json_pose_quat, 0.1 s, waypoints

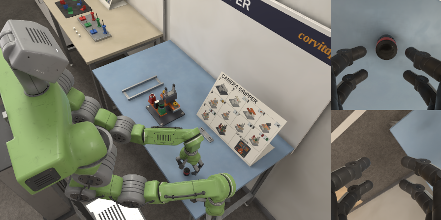R 392 -428 138, 0 1 -100, 59 81 1, 40, tips 19 -28 147, 18 28 147, -18 27 147, -18 -27 146. L 468 -186 53, 0 0 -100, -38 92 0, 51, tips 19 33 147, 18 -34 147, -18 -34 147, -18 34 147. Base. Camera 68 -619 1174, 34 55 -77, 84 -54 -1
{"right": {"position": [0.392, -0.428, 0.138], "rotation": [0.001, 0.307, 0.952, 0.003], "gripper": 0.040, "thumb": [0.019, -0.028, 0.147], "index": [0.018, 0.028, 0.147], "middle": [-0.018, 0.027, 0.147], "ring": [-0.018, -0.027, 0.146]}, "left": {"position": [0.468, -0.186, 0.053], "rotation": [0.002, -0.195, 0.981, 0.002], "gripper": 0.051, "thumb": [0.019, 0.033, 0.147], "index": [0.018, -0.034, 0.147], "middle": [-0.018, -0.034, 0.147], "ring": [-0.018, 0.034, 0.147]}, "base": [0.000, 0.000, 0.000]}

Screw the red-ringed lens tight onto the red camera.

{"right": {"position": [0.393, -0.428, 0.138], "rotation": [0.001, 0.312, 0.950, 0.003], "middle": [-0.018, 0.026, 0.147]}, "left": {"position": [0.468, -0.186, 0.031], "rotation": [0.002, -0.195, 0.981, 0.001], "gripper": 0.012, "thumb": [0.019, 0.016, 0.146], "index": [0.018, -0.015, 0.146], "middle": [-0.018, -0.016, 0.146], "ring": [-0.018, 0.015, 0.146]}}
